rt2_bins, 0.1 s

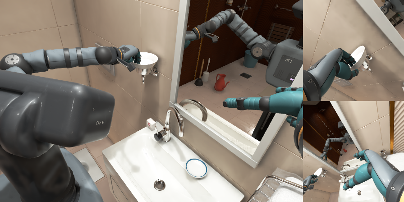R 385 -136 1438, 25 85 -46, 95 -32 -7, 96, tips 15 -12 123, 21 106 124, 4 106 125, -13 107 122, -28 104 102. L 518 429 1235, 45 30 -84, -83 -21 -52, 14, tips 15 -32 124, 21 -60 126, 4 -61 125, -12 -62 122, -28 -64 109. Camera 74 -224 1627, 51 61 -60, 78 -63 3

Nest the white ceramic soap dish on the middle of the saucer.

0 128 128 128 128 128 128 0 128 128 128 128 128 128 128 128 128 128 128 128 128 128 128 128 128 127 128 128 128 240 128 127 128 128 130 128 128 129 128 128 127 128 128 130 128
